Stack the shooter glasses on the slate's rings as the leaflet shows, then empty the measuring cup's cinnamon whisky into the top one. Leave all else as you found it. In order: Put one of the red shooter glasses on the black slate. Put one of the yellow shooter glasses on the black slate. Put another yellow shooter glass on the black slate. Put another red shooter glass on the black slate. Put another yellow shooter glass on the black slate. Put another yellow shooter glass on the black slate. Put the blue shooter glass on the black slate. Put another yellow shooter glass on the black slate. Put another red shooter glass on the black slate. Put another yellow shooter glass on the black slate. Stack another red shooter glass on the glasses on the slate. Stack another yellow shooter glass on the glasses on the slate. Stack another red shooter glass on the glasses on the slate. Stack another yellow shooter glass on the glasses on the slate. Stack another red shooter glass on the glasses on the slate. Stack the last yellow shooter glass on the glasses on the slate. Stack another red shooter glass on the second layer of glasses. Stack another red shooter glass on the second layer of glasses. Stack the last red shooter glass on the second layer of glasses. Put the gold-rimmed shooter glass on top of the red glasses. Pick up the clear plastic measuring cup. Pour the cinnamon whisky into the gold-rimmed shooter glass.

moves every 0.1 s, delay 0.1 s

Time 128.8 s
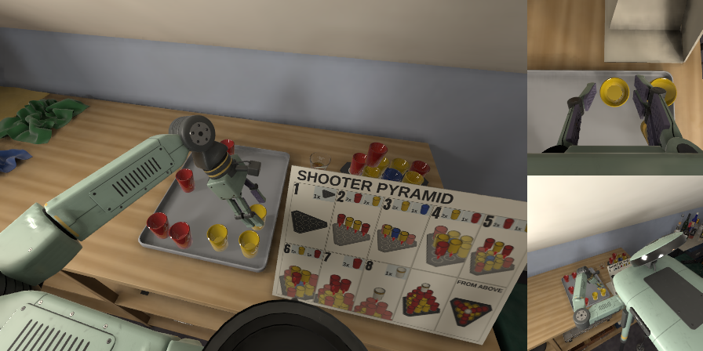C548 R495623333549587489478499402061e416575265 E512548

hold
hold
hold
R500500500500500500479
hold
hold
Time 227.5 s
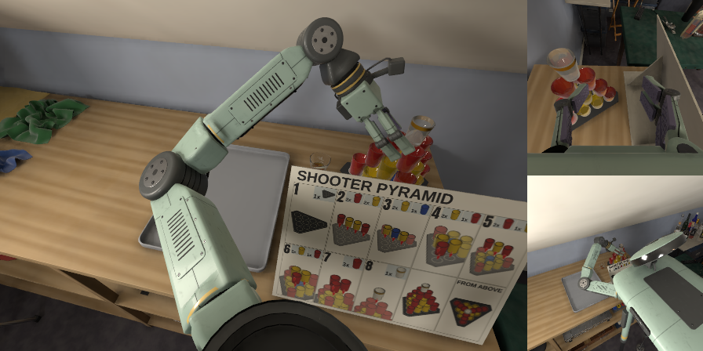C548 R568575345572564473473490404084e458584321 E512548

R467534531497506499500
R469533532497502499500
R469533534497499500500
R471532535497498500500
R472532536498497499500
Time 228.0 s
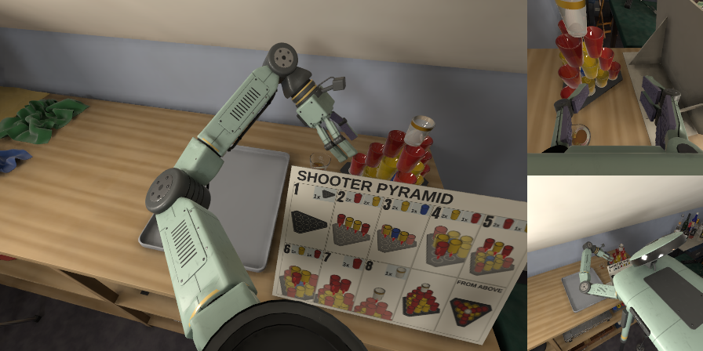C548 R550593362570560460461485409084e458593319 E512548

R474533536498496499500
R475533536498495500500
R479532534498496500500
R482530531498498500500
R488526524498500500500
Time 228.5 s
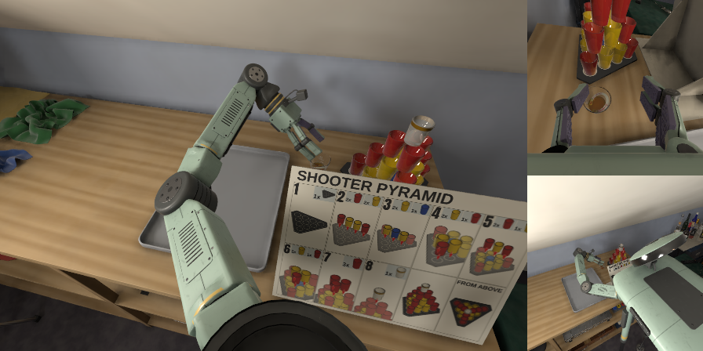C548 R536610380573555461465481408084e462596321 E512548

R494521516499502500500
R499514509500503501500
R500506504500501501500
hold
hold
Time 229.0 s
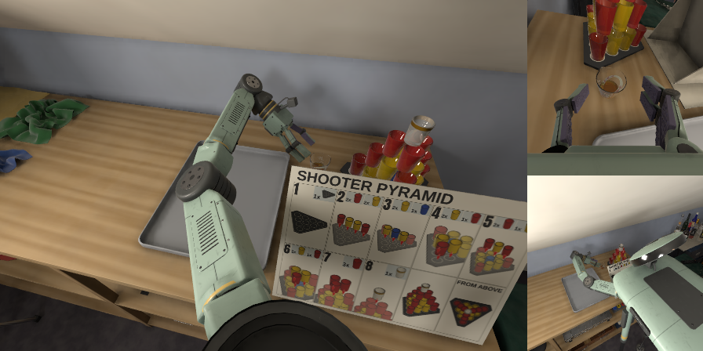C548 R533620387573554457462479410084e471594325 E512548

hold
R506508497
R512516494
R517523492
R518524491
